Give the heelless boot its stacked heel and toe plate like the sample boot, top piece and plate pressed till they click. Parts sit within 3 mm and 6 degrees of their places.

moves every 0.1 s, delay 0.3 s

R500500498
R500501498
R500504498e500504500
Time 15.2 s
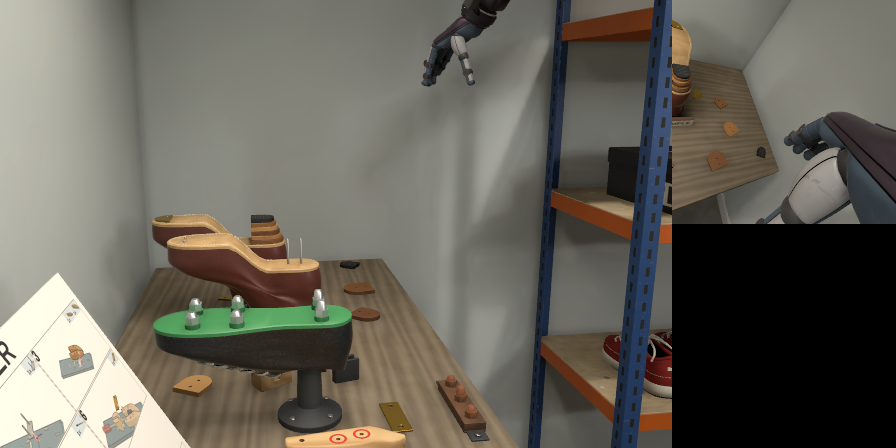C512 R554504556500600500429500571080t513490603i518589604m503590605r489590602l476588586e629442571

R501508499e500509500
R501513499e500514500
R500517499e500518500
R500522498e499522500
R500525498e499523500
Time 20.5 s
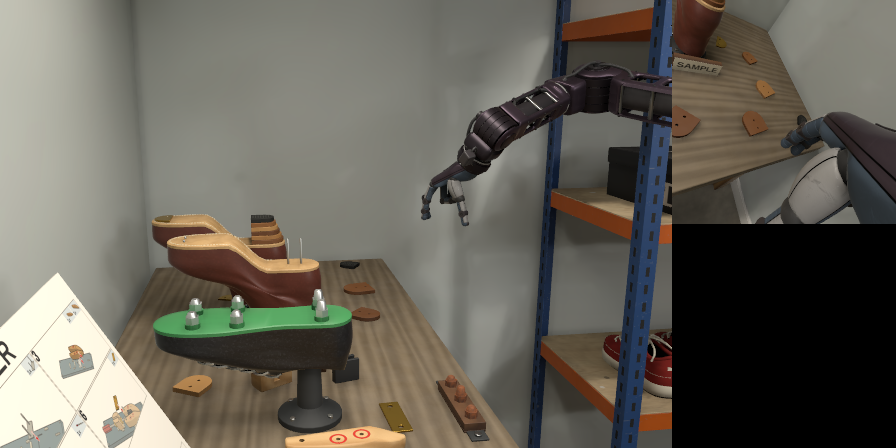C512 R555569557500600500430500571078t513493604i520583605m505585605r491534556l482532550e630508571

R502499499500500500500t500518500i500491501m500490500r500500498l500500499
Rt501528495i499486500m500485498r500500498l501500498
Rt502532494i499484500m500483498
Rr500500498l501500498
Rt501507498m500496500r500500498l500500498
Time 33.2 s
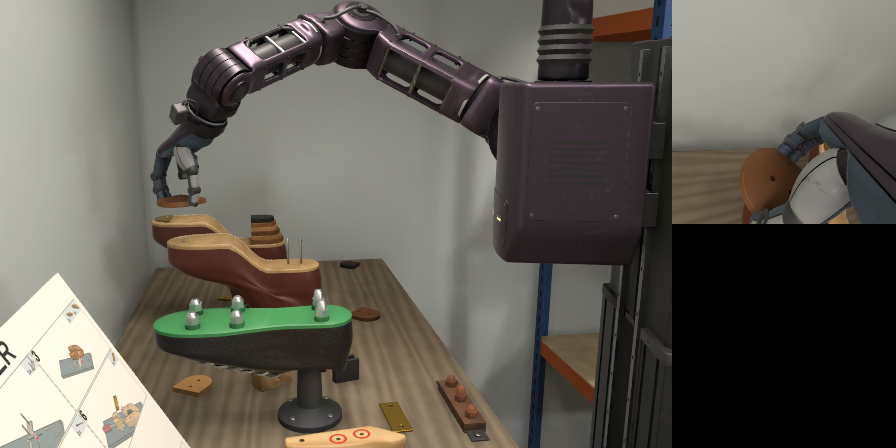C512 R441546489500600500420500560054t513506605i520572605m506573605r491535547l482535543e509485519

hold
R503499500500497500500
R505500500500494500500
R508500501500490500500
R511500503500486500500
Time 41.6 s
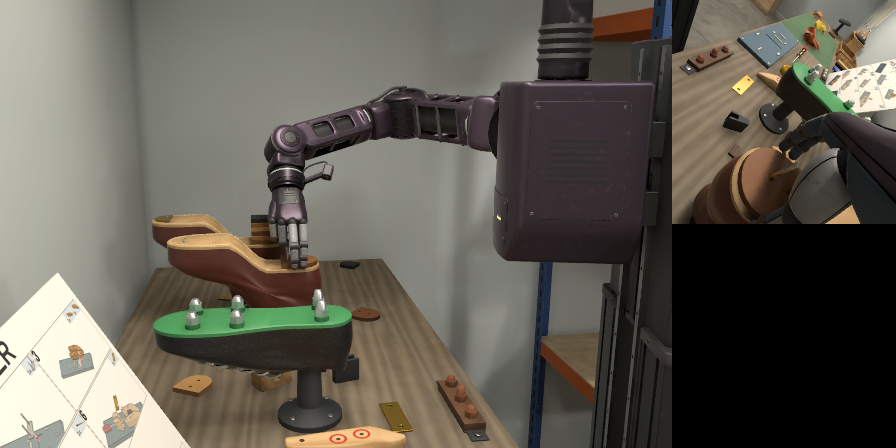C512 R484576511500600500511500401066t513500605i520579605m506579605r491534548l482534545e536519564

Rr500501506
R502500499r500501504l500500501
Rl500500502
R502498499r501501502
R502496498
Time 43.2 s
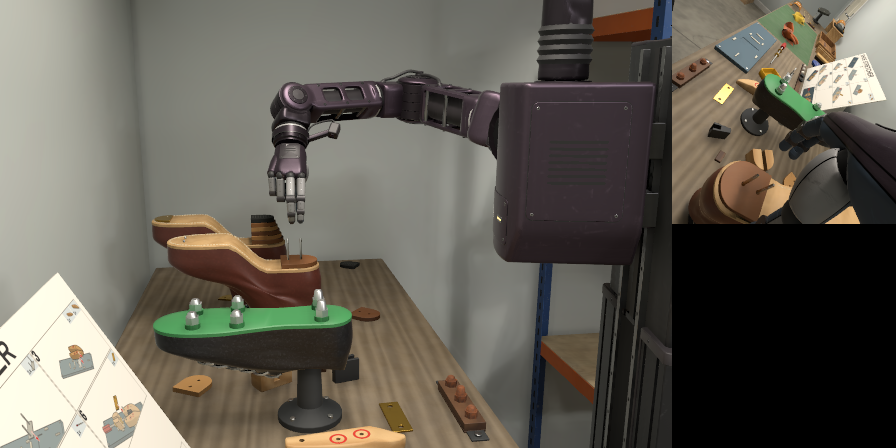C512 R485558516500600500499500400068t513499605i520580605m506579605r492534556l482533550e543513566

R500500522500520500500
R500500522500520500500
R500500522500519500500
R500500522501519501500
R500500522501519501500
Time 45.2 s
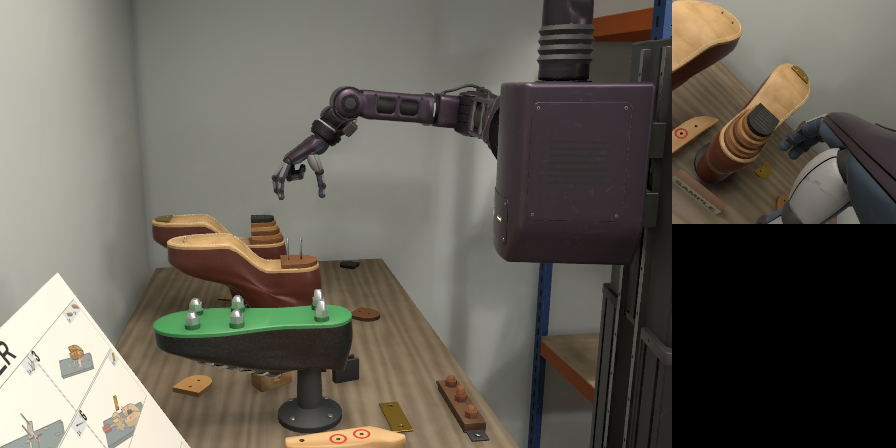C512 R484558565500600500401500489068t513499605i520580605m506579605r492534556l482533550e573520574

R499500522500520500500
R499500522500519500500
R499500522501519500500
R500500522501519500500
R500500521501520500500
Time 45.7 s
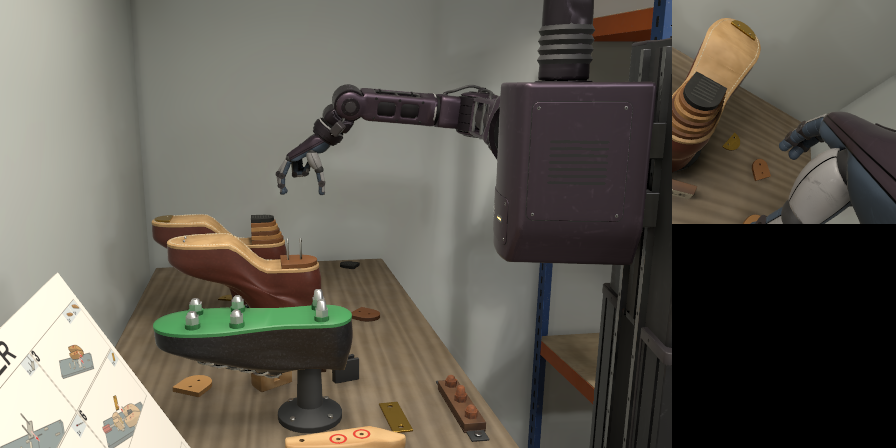C512 R484558577500600500403500524068t513499605i520580605m506579605r492534556l482533550e573520574

R499500521501520501500
R499500522501520500500
R500500522500519500500
R500499522500519500500
R500501521501519500500
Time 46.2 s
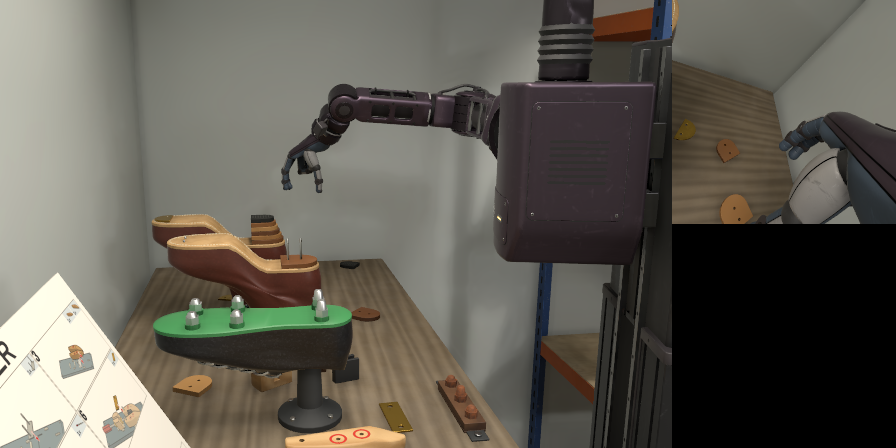C512 R483559589500600500417500556068t513499605i520580605m506579605r492534556l482533550e570520573

R500505520501518500500
R500515516500514500500
R500528510500509500500
R500542505501505500500
R500551502
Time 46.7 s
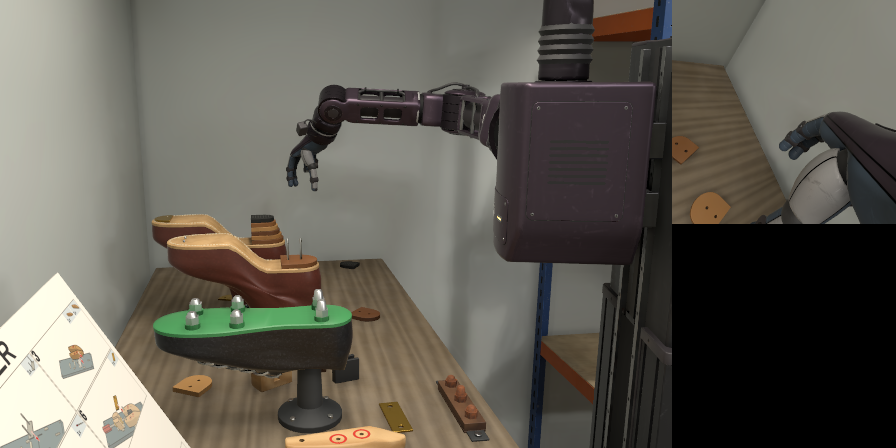C512 R483560601500600500441500581068t513499605i520580605m506579605r492534556l482533550e565519573

R500555499
R500554499500500500500
R501545499
R501532499e488498498
R501517499e488493499
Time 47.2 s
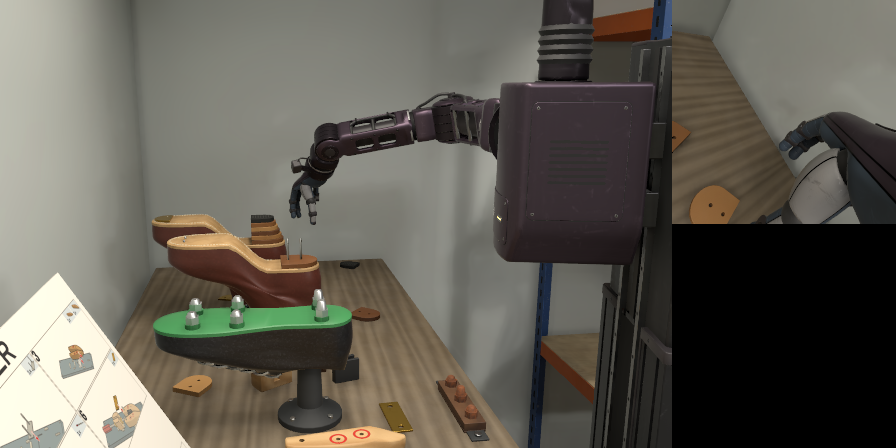C512 R483582605500600501449500586068t513499605i520580605m506579605r492534556l482533550e561523573

R500505499
hold
hold
hold
hold
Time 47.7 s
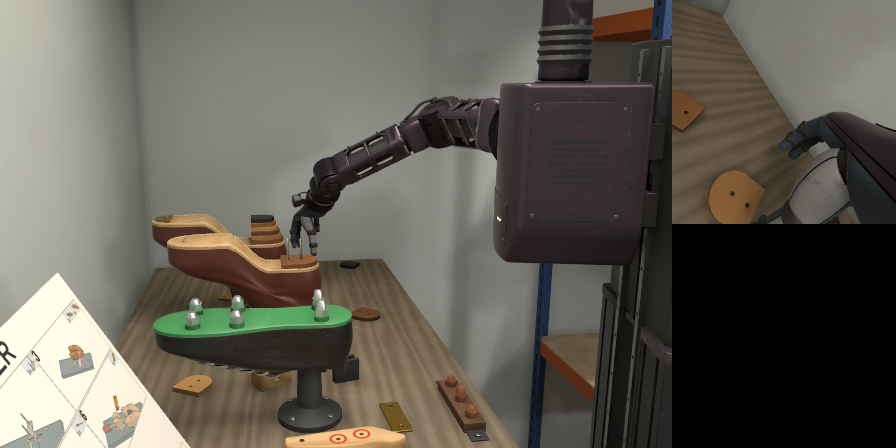C512 R483597605500600500449500586068t513499605i520580605m506579605r492534556l482533550e556524571

hold
R499499499
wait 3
R501504499
R500510498
R500518498
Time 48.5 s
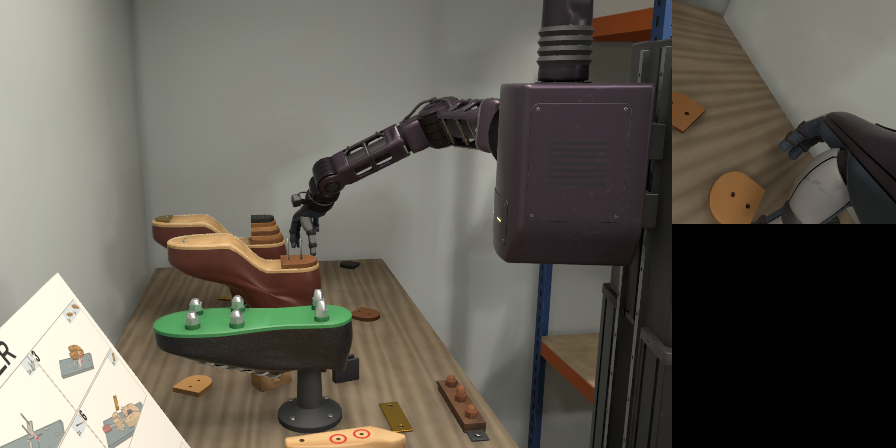C512 R483597605500600500449500586068t513499605i520580605m506579605r492534556l482533550e555524571

R500525498
R501528498
R500527498500500501500
R500522498
R501515498
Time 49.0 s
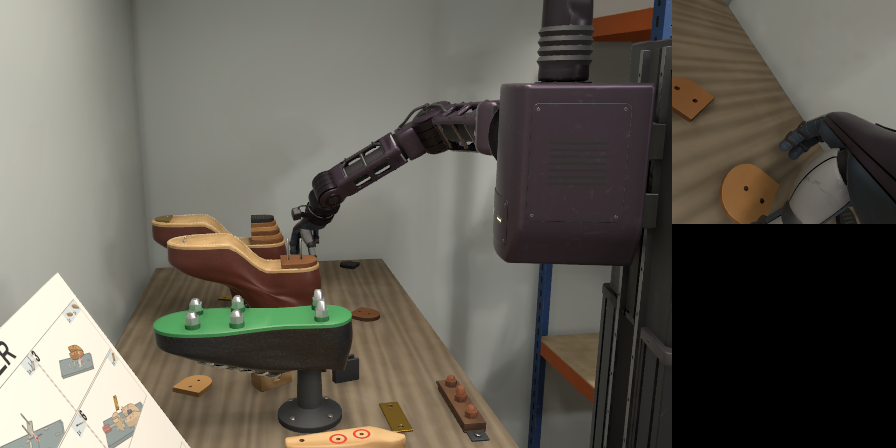C512 R483605604500600500449500586068t513499605i520580605m506579605r492534556l482533550e553527571

R501509499500500500500
R500504499
R500501500
hold
hold
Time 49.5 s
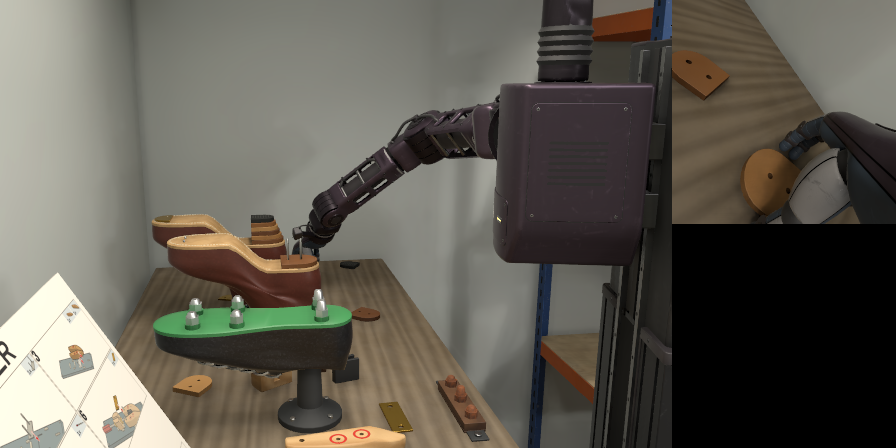C512 R483614604500600500449500586068t513499605i520580605m505579605r492534556l482533550e549531569

Rt500505500i500494500m500494500
Rt500511500i500488500m500488500
Rt500511500i500488500m500488500
Rt500511500i500490500m500489500
Rt500503500i500499500m500499500
Rt500512500i500495500m500496500r500500498l500500498
Rt501521498i499491499m499492498l501500498
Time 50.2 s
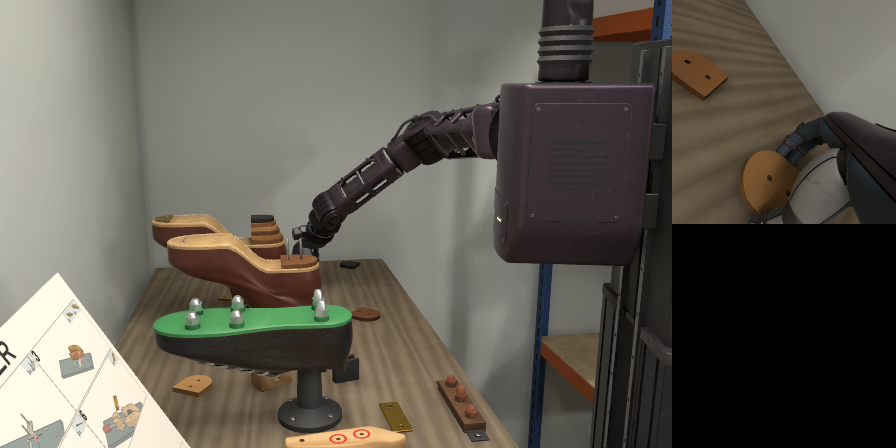C512 R483614604500600500449500586053t513505605i520570605m506571605r492534556l482533550e548531569

Rt501524497i499489499m499490498r500500497
Rt502524497i499488499m499488498l501500498
Rr500500498
Ri499487499r500500498l500500498
Rr500500498l500500498
hold
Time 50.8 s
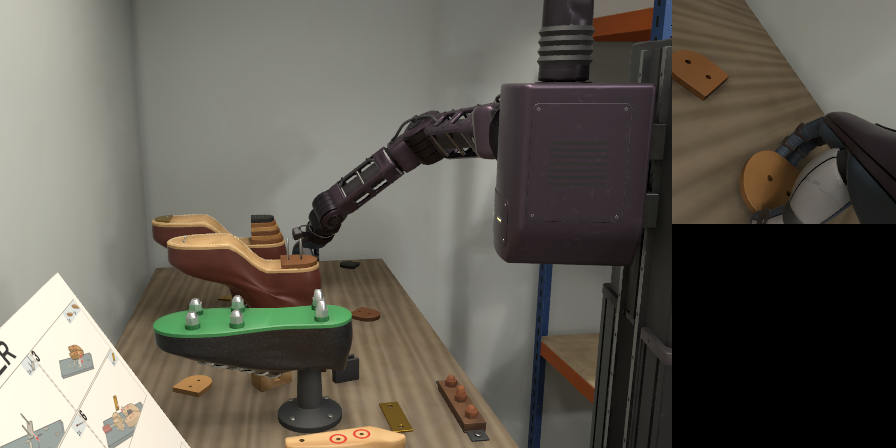C512 R483614604500600500449500586050t513507605i520569605m505570605r492534553l483533547e548531569

Rt501524496r500500498l500501498
R501499499
R501497499
R500489499r500501498l500501499
R500476499
R500463498
R501452498e516481507
R501445499
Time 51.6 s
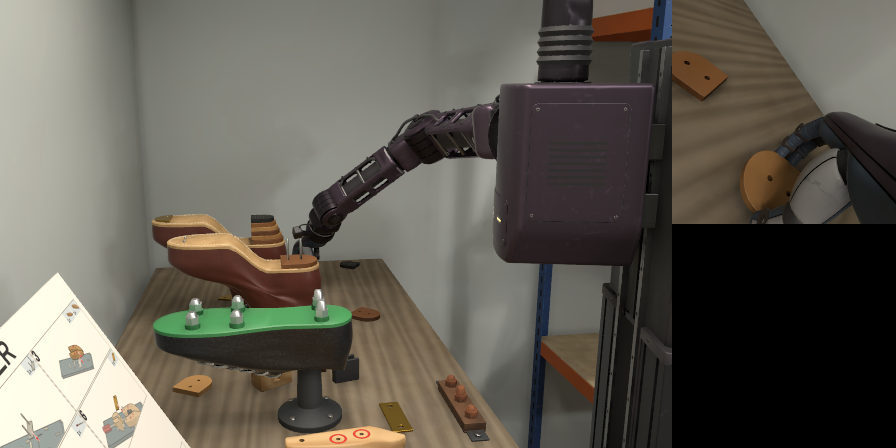C512 R483613604500600500449500586050t513507604i520569606m505570605r492534549l482534544e549531569

R501442499m501489498r500501499l500501499
R501442499
R500442499
R500446497500499500500
R500453494500496500500
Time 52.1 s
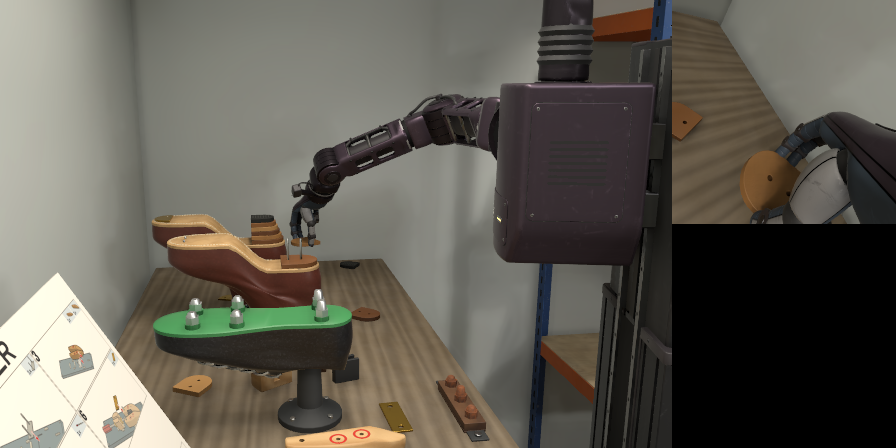C512 R483589604499600500449500586050t513507604i520569606m505570605r492535548l482535543e559522572

R500465489500491500500
R500479484500487499500
R501489480500484500500
R501495477500481500500
R501496476500480500500
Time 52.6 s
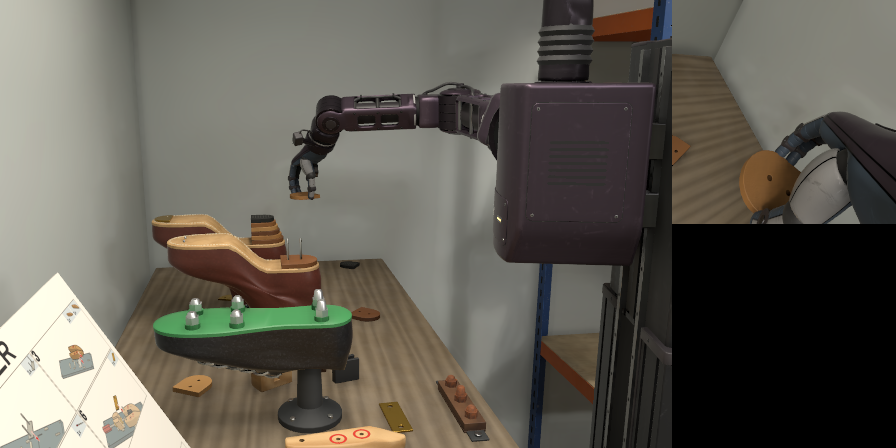C512 R483565603499600500446500584050t513507604i520569606m506570605r492535547l482536543e564518573

R500496476500480500500
R500497476500481500500
R500497476500481500500
R501497476499481500500
R501497476499481500500
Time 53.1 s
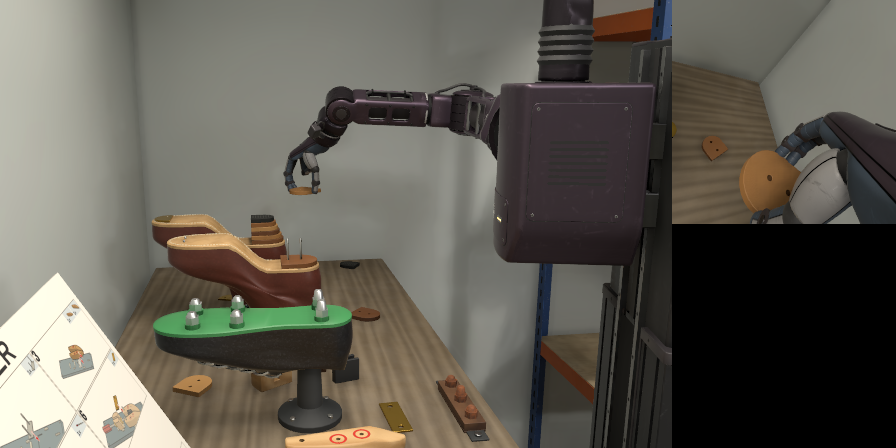C512 R483560592500600500422500563050t513507604i520569606m506570605r492535547l482536543e570520573

R500497476500480500500
R500496476500480500500t502524497i498487498m499488497r499501500
R500496477500481500500
R501497476500481500500
R501497476500480500500
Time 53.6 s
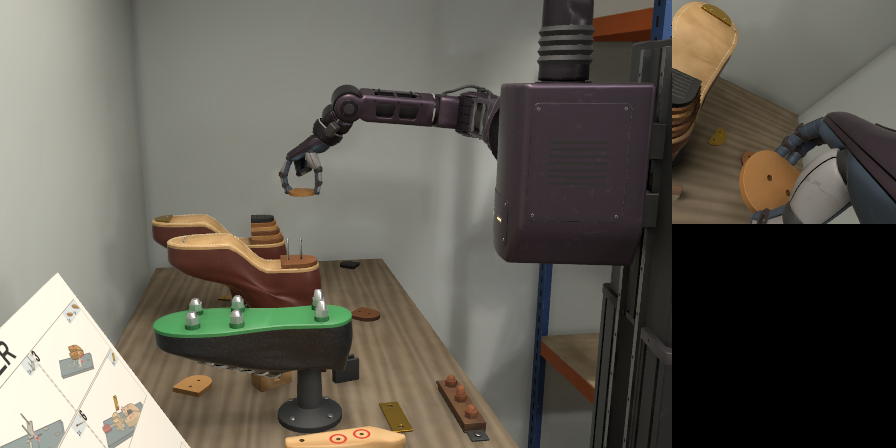C512 R483558579500600500404500528050t513507604i520569606m506570605r492535547l482536543e573520574

R501497476499480500500
R500497476499481500500
R500497476500481500500
R500497476500480500500
R501496476500480500500e493495499
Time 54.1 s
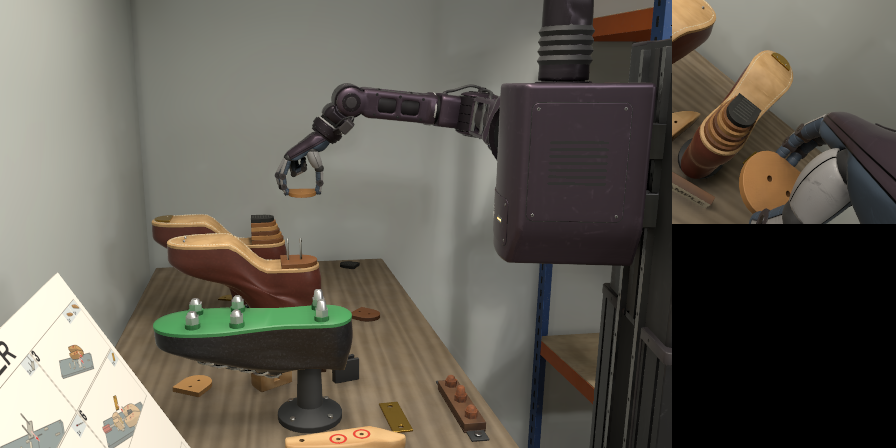C512 R484557567499600500400499493050t513506605i519569605m505569605r491536547l482536543e573520574

R500496476500481500500e492494498
R500496476500481500500e491493499
R501497476500480500500
R501497476500480500500
R501497476500480499500
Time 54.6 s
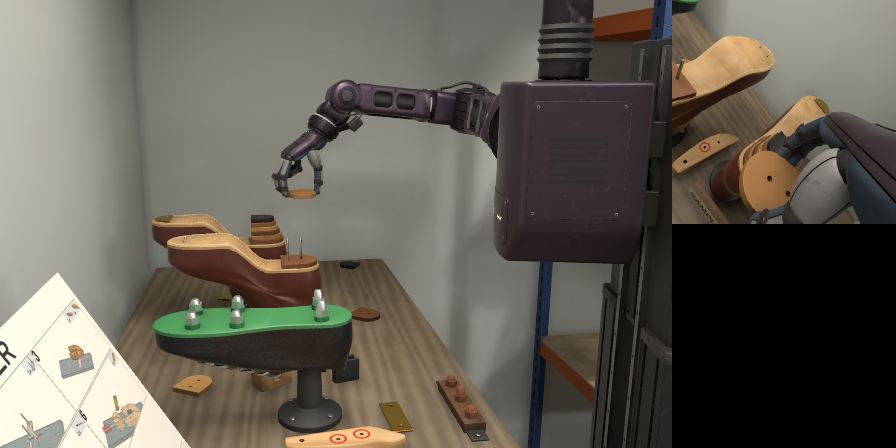C512 R484555555499600500409499460050t513506605i519569605m505569605r491536547l482536543e570518573

R500497476500481499500
R500497476500481500500
R501497476500481500500
R501496476499481500500
R501496476499481500500
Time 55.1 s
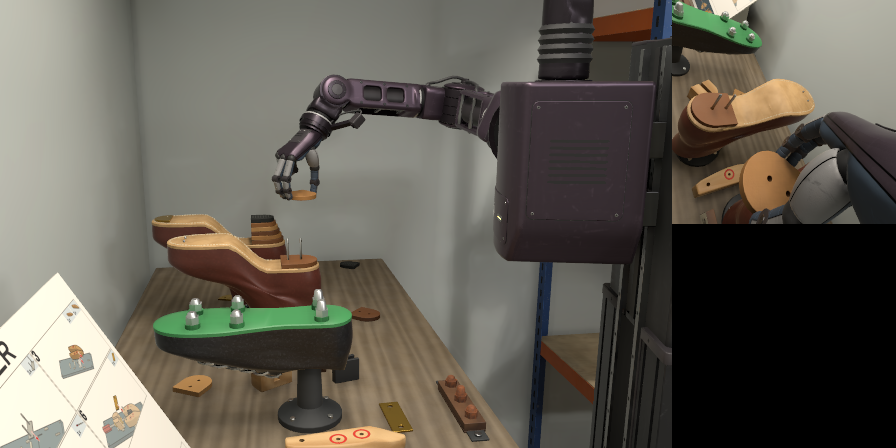C512 R484554543500600500429500430050t513506605i519569605m505569605r491536547l482536543e563516573

R500497477500481500500
R501497476500480500500e481491494
R501497476500480500500e482493494
R501496476500481500500e481493493
R500497476500481500500e479495492
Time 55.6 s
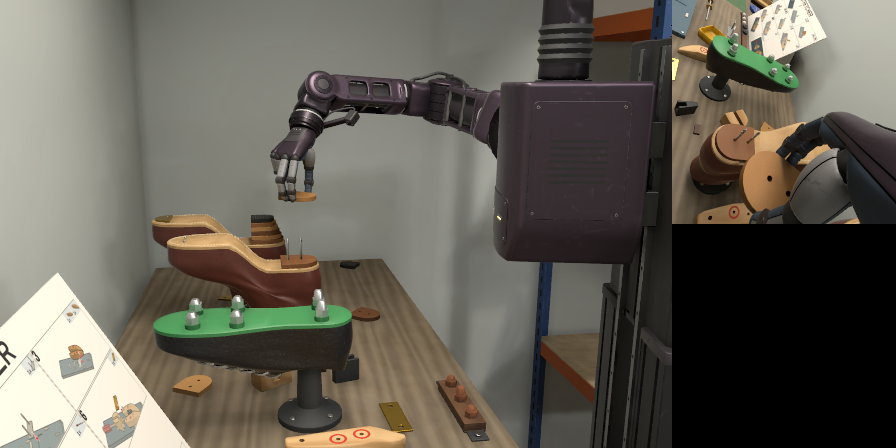C512 R484552531500600500457500410050t513506605i519569605m505569605r491536547l482536543e555514571

R500496476500481500500
R501497477500481500500
R501497478500482500500t501525496i500489498m500490498
R501497481500485500500
R501497486500489500500
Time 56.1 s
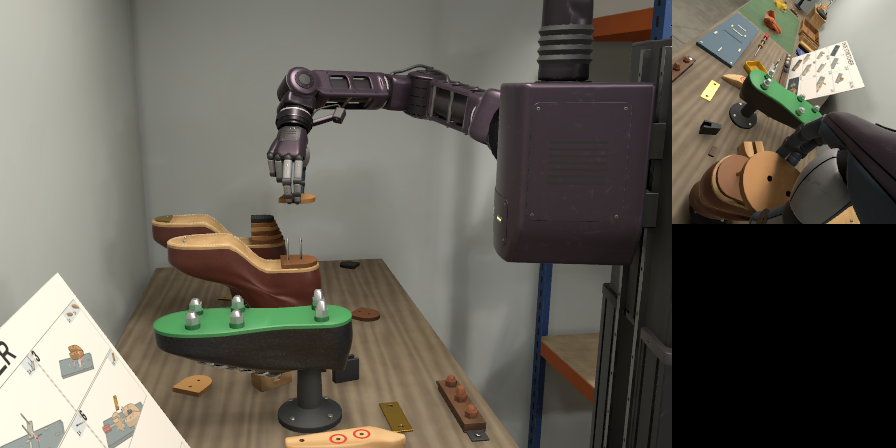C512 R484551519500600500491500400050t513506605i519569605m505569605r491536547l482536543e545510567

R501499492500494500500
hold
R501500498500499500500
hold
R500499499
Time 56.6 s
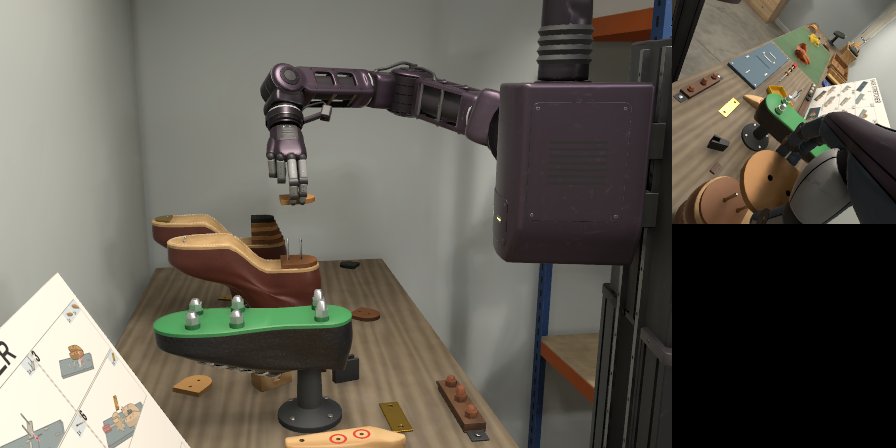C512 R484550511500600500514500401050t513507604i520569605m505569605r491536547l482536543e537509563

R500499499
R500500499
R501505498
R500512498500501500500
R500520499
R500525499501501500500
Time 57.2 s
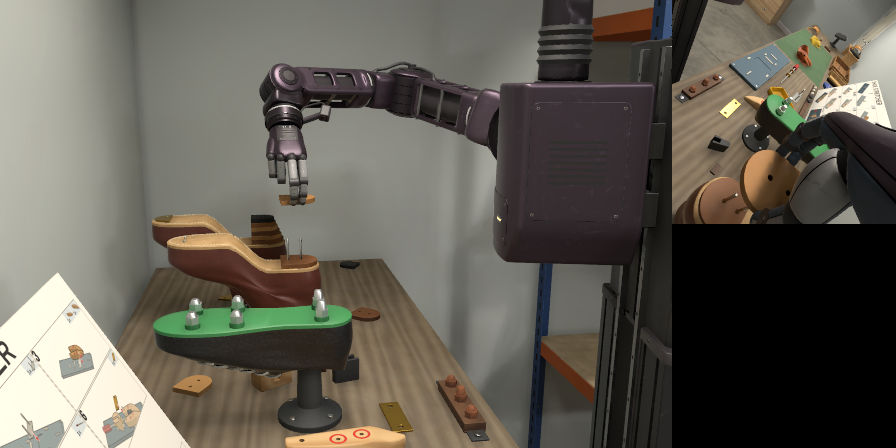C512 R484550511500600500515500401050t513507604i520569605m505570605r491536547l482536543e537509563

R500524498e500506501
R500520498e499504500
R500513499
R501508499
R501503499
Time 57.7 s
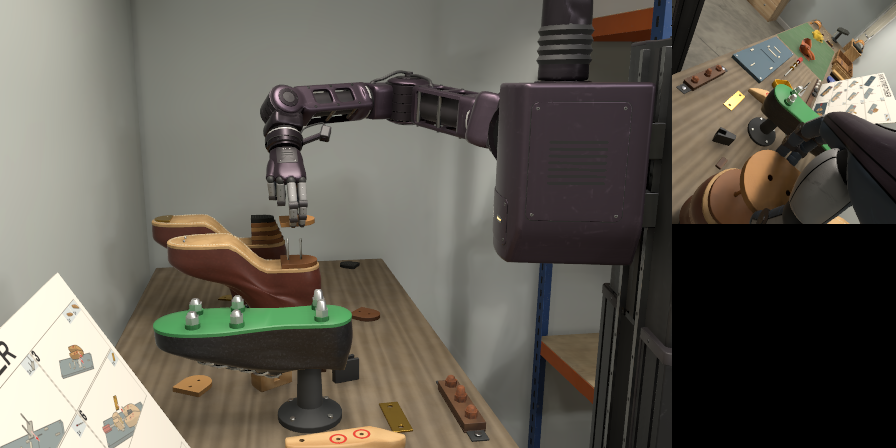C512 R484560511500600500514500401050t513507604i520569605m505570605r491536547l482536543e536513563

hold
hold
R501501499
R501502499
R501502499
R501503499
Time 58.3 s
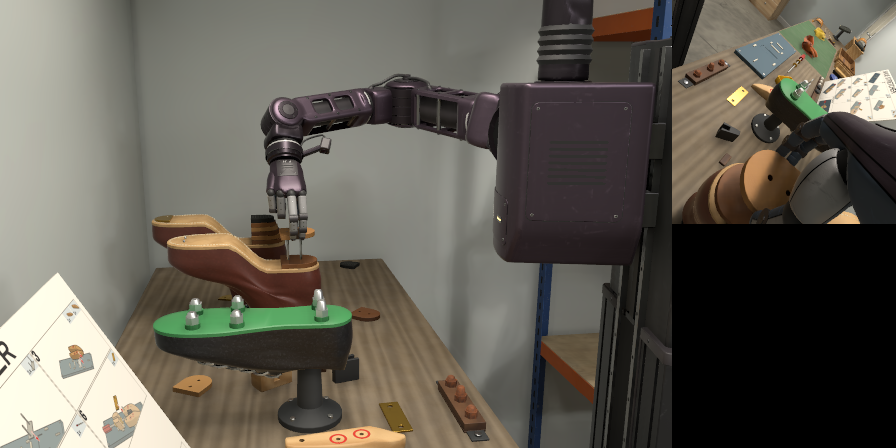C512 R484564511500600500514500401050t513507604i520569605m505570605r491536547l482536543e536514563

R500503499
R500503499
hold
R501501499
R501500499
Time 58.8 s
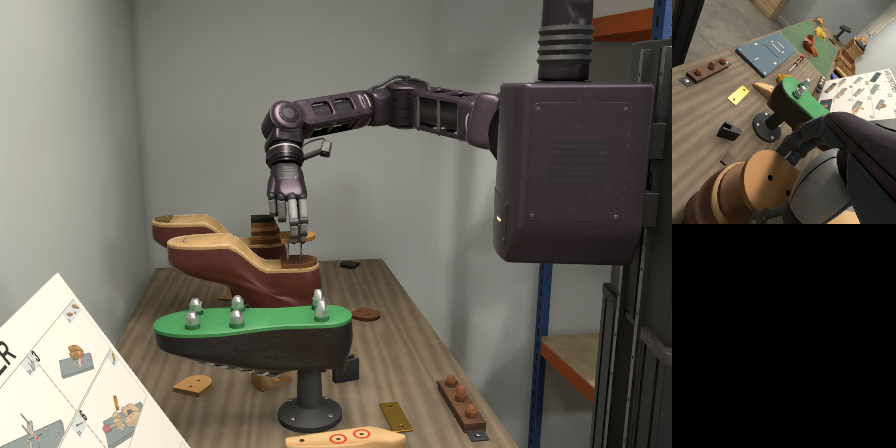C512 R484566511500600500514500401050t513507604i520569605m505570605r491536547l482536543e536515563

hold
hold
R501502499
R501506499
R501511499
R500514499
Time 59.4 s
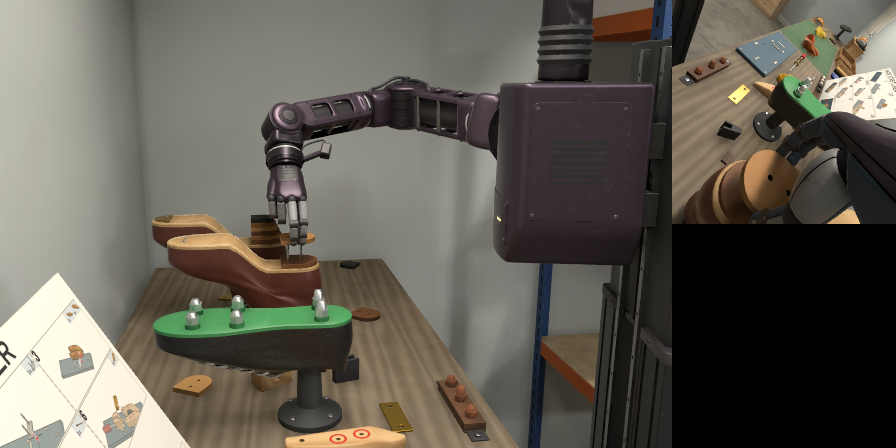C512 R484567511500600500514500401050t513507604i520569605m505570605r491536547l482536543e536515563

R500514499
R501512499
R501508499
R500504499t500518498i499490499m500491498
R500501499t500506500i500497500m500497500
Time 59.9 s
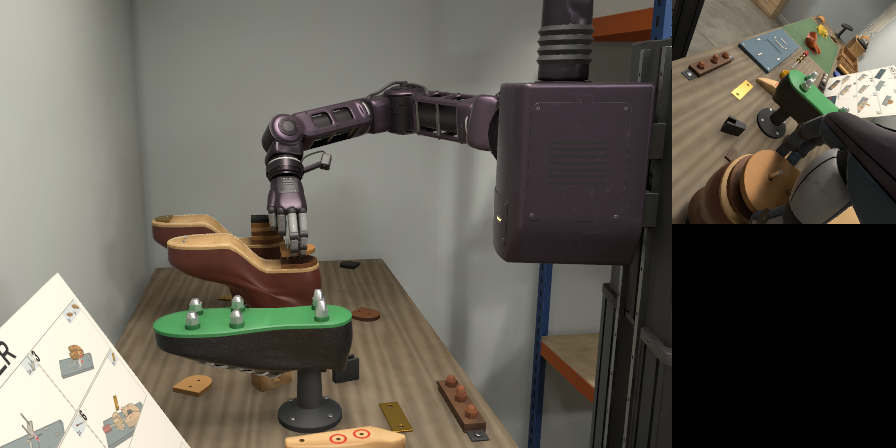C512 R484572511500600500514500401050t513507604i520569605m505570605r491536547l482536543e535518563

Rt500499500i500501500m500501500
R501500499t500497500i500503500m500503500
Rt500495500i500505500m500505500
Rt500495500i500506500m500506500r500500501l500499503
Rt500498500m500504500r500498505l501498504
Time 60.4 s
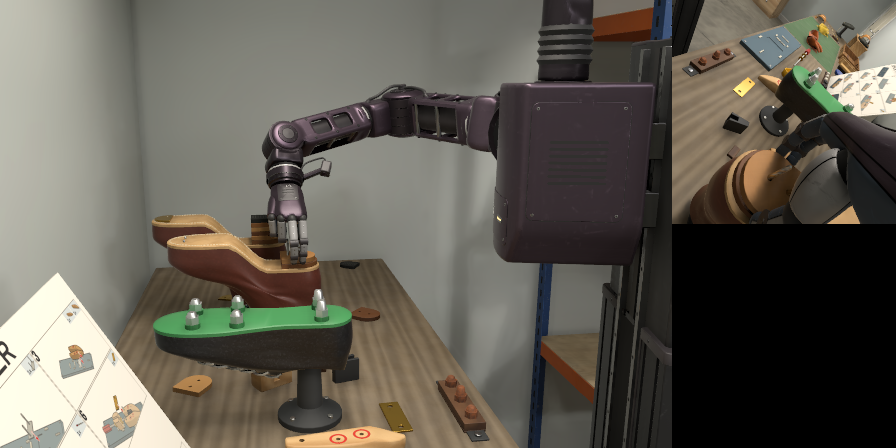C512 R484575511500600500514500401052t513505604i520570605m506571605r491536547l482536543e535519563

Ri500502500r500499504l500499503
Rt500501500l501499504
Rr500499503
Rl501499502
Rr500499503l500499502
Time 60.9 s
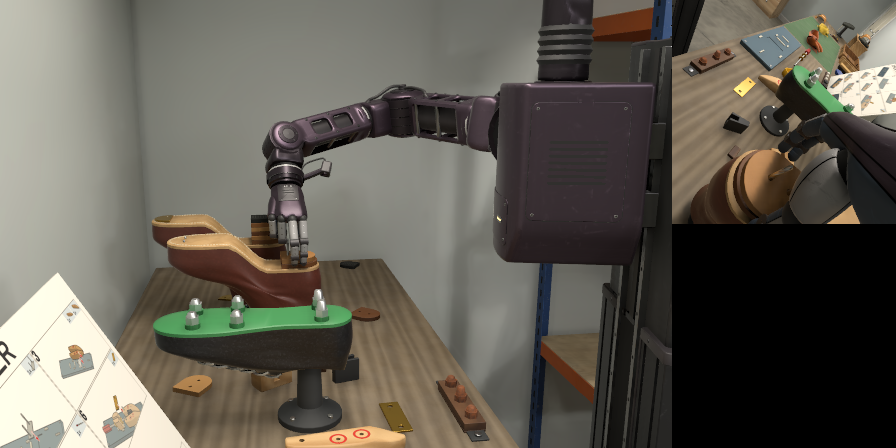C512 R484575511500600500514500401063t513501604i520577605m506577605r491534551l482534546e535519563

hold
hold
R501497499
R501493499
R500484499
R500475499e502487500
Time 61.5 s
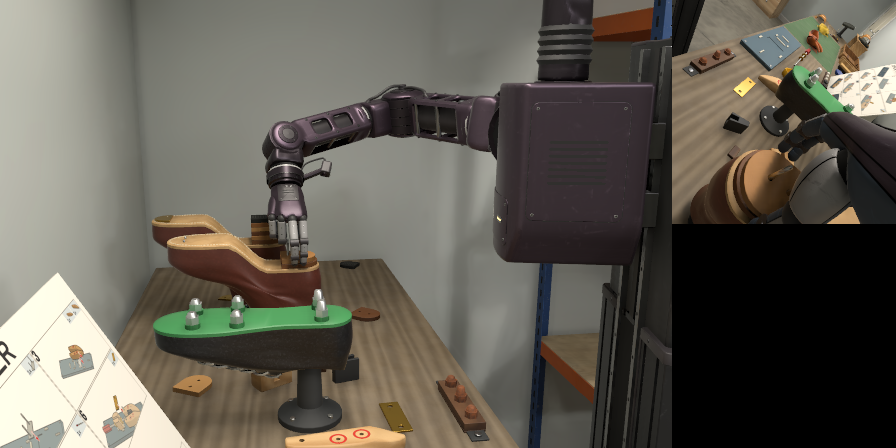C512 R484575511500600500514500401063t513501604i520577605m506577605r491533555l482532550e535519563

R501464500500501500500
R503458501i500501500m500501500
R508465507500505500500
R513477514500509500500
R520494522500513500500
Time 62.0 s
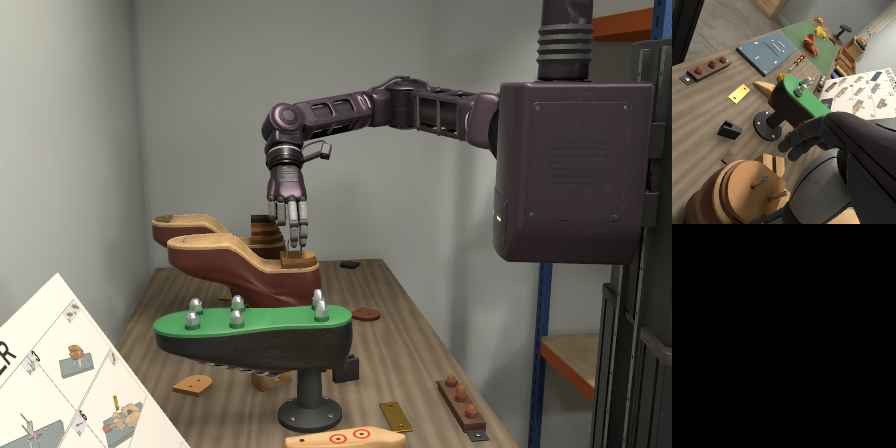C512 R484565511500600500514500401063t513501604i520577605m506577605r491533555l482532550e536514564

R525508527500516499500
R528514530500518499500
R528515530500519500500
R528516530500519500500
R528516531500519500500
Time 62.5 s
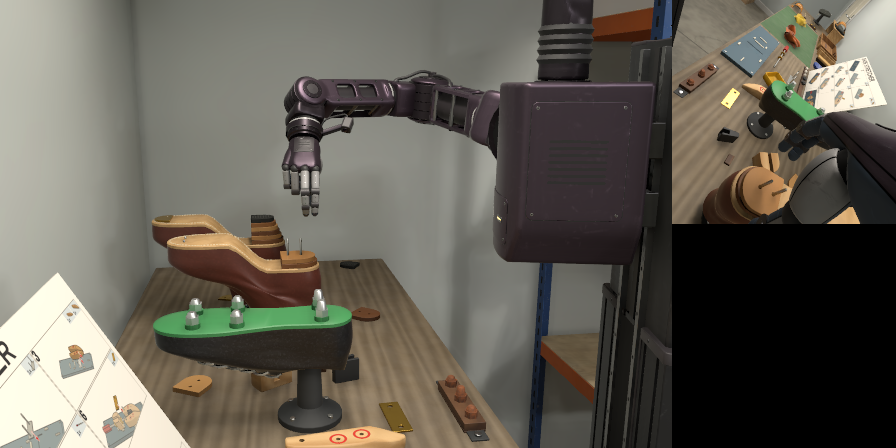C512 R492556520500600500496500400063t513501604i520578605m506578605r491533555l482532550e550514569

R528516531500518500500
R527516530500518499500
R524520526500516499500
R520526522500514500500e535515493
R513536515501509500500
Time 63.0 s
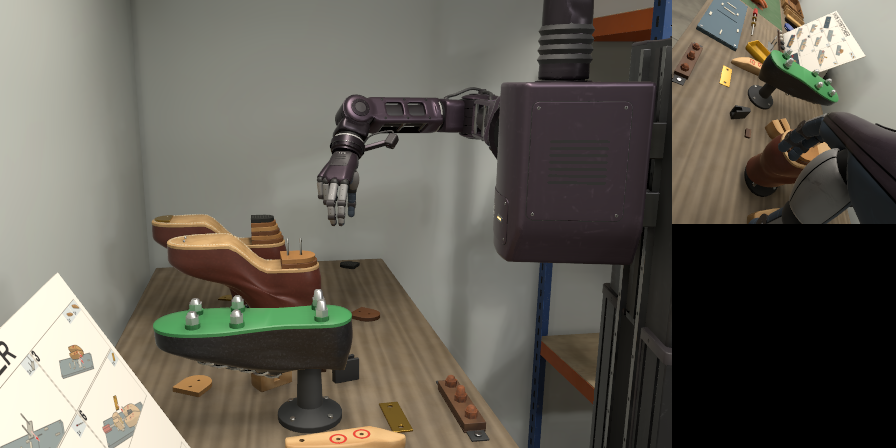C512 R506565537499600499463499407063t513501604i520578605m506578605r491533555l482532550e577522574

R507544508501505500500
R503548502
R500546500500501500500
R499536499
R500523499
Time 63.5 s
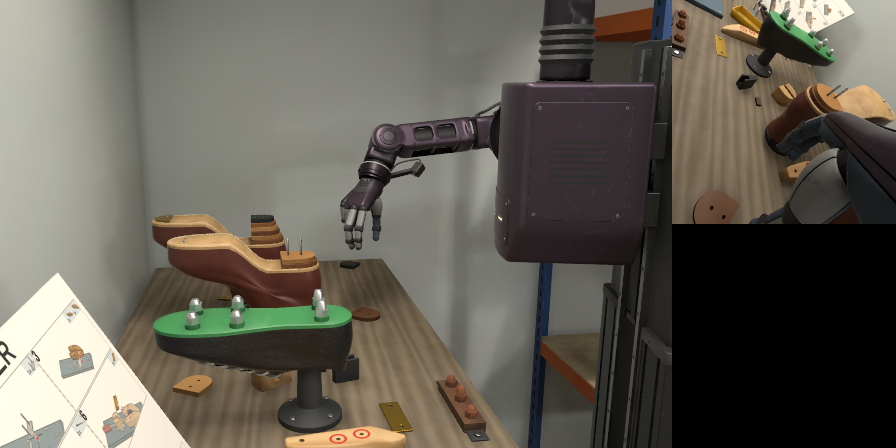C512 R516581547500600499444500417063t513501604i520578605m506578605r491533555l482532550e591527571

R500511499
hold
hold
hold
R499504499
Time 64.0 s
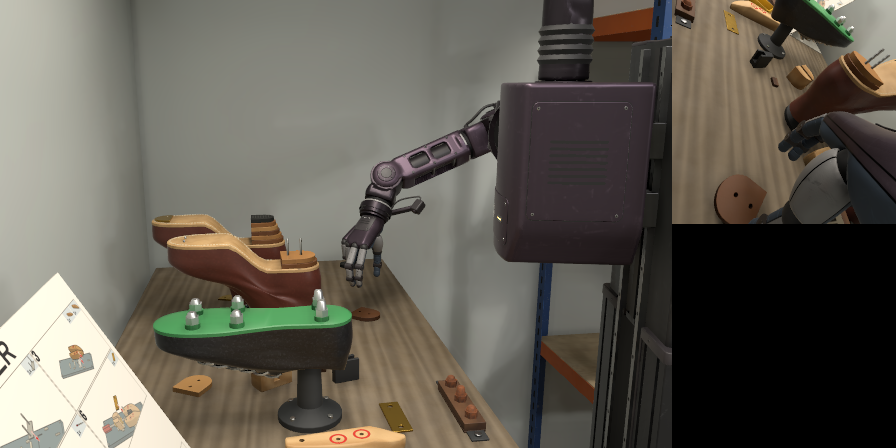C512 R516597547500600499443499418063t513501604i520578605m506578605r491533555l482532550e587527572

R499509499
R499518499
R499525499
R499528500501500500500
R499526500
R499521499
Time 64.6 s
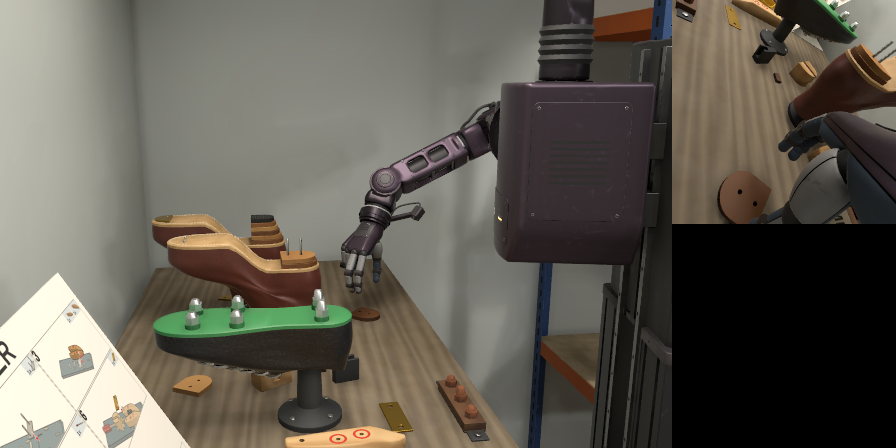C512 R515601547500600499443499418063t513501604i520578605m506578605r491533555l482532550e584527573

R500515499
R500509499
R500505499
hold
hold
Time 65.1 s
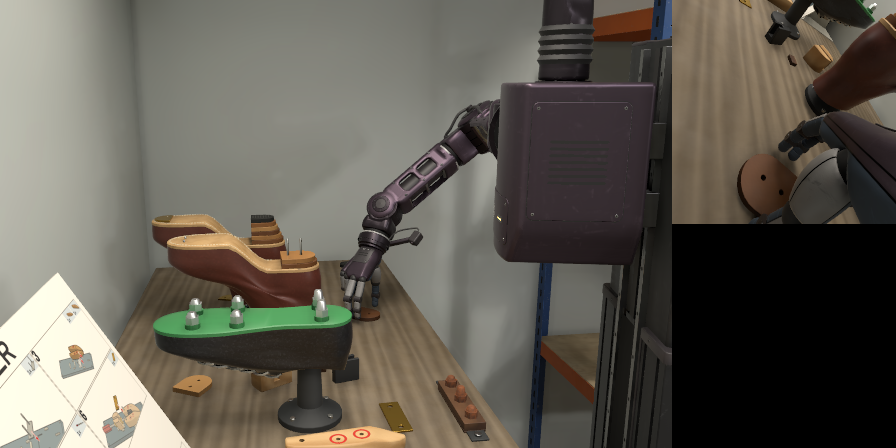C512 R515613547500600500443500418063t513501604i520578605m506578605r491533555l482532550e576527573

Rt500506500i500493500m500494500
Rt500512500i500487500m500488500
Rt500512500i500487500m500488500
Rt500510500i500495500m500489500
Rt500505500i499499500m499500500
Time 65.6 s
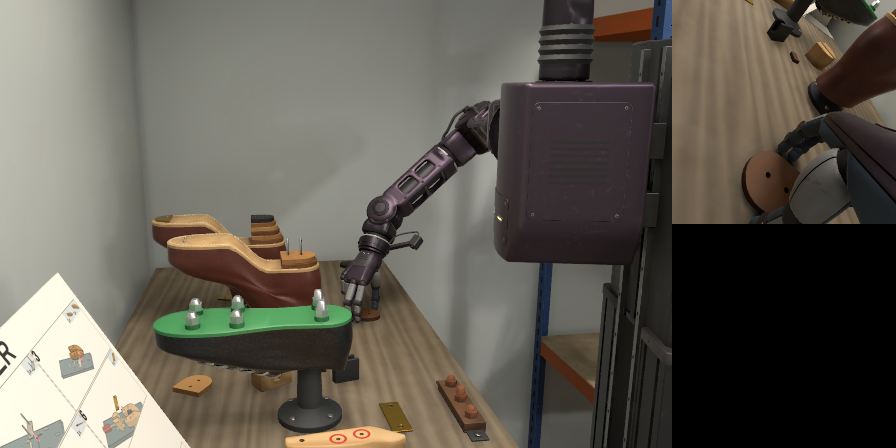C512 R515615547500600500443500418057t513504605i520574605m506575605r491533555l482532550e575527573

Rt501514499i499495500m499497499r500501498l501501498
Rt502523496i499490499m499493498r500500497
Rt502523496i499488499m500491498
Rt501523496i499486498m500488498r500500498l500500498
Rr500500498
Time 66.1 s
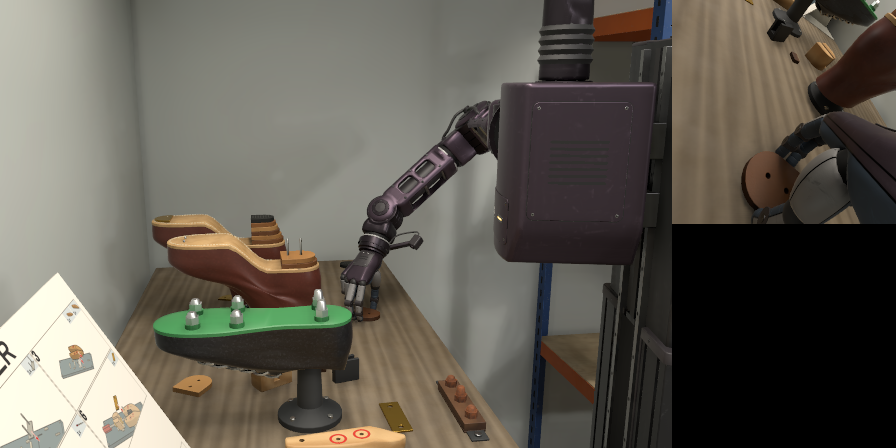C512 R515615547500600500443500418047t513509605i520569605m505569605r491534554l482533549e575527573

Rr500500498l500500498
Rr500500498
hold
Rt501523495r500501498l501501498
hold
hold
Rr500501499l500500498
R500501500
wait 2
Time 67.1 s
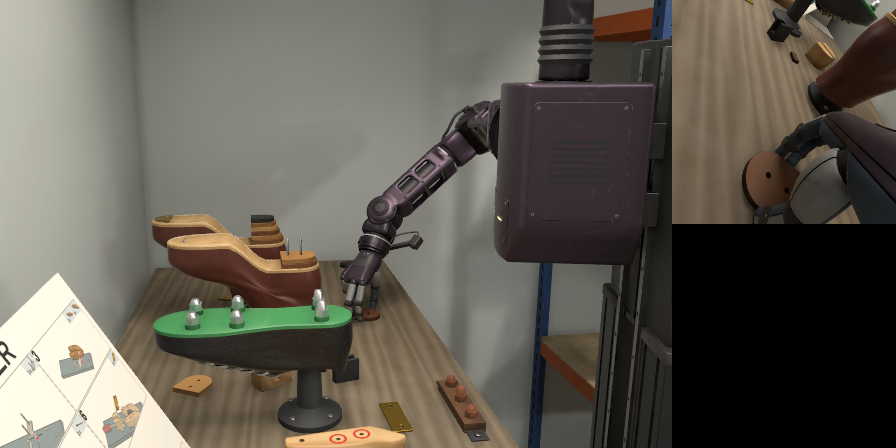C512 R515615547500600500443500418046t512510604i520568605m505569605r492534548l482534544e575527573

R500498499r500501499l500501500
R500495499
R499486499
R500475499
R500463499
